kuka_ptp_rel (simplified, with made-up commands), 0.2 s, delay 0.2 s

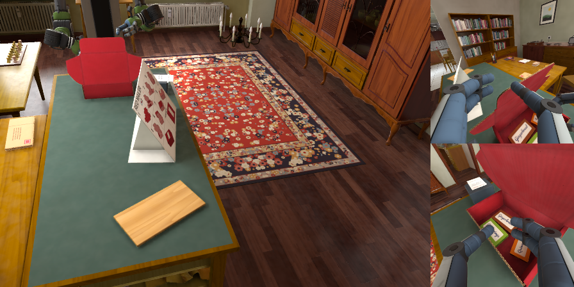R joints 6 24 85 70 -104 37, 680 -101 140, 57 64 -52, 73 -68 -3, 28, tips 0 -23 145, 12 22 146, -12 22 146. L joints 3 29 93 75 -90 28, 739 44 310, 79 -61 -13, -62 -76 -22, 28, tips 0 23 145, 12 -22 146, -12 -22 146. Torso joints 566. Base. Camera 2459 -90 942, -74 29 -61, 32 95 6

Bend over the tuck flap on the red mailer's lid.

R: PTP_REL {A1 -0.93, A2 -0.51, A3 -2.91, A4 -1.49, A5 1.42, A6 -2.36}
R: GRIP(28.3)
L: PTP_REL {A1 -2.82, A2 0.93, A3 -1.34, A4 -3.70, A5 3.38, A6 -0.65}
L: GRIP(28.7)
